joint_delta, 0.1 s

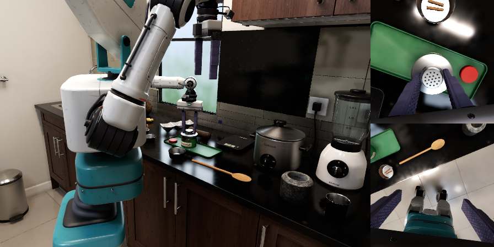R joints 154 -5 -119 59 -21 103 -126, 371 30 432, 0 0 -100, 0 -100 0, 128. L joints 96 70 -95 95 -88 90 -95, 452 421 88, 0 0 -100, -87 49 1, 46. Torso joints 390. Base. Camera 45 -776 511, 29 91 -29, 95 -30 2

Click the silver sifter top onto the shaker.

L498500499500499497500490 B500500500
